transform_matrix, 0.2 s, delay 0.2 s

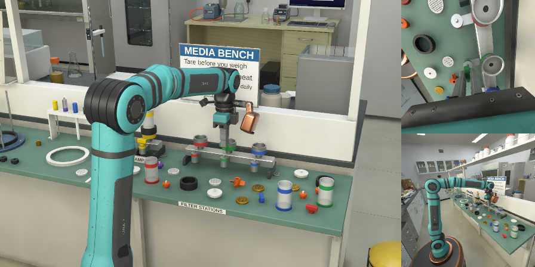R 693 -126 122, 0 0 -100, 100 -3 0, 11. Camera -781 -561 796, 87 31 -38, 33 -94 -1
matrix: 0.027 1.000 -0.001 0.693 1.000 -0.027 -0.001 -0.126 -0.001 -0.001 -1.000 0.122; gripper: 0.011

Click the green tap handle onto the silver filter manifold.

matrix: 0.027 1.000 -0.001 0.693 1.000 -0.027 -0.001 -0.124 -0.001 -0.001 -1.000 0.103; gripper: 0.000
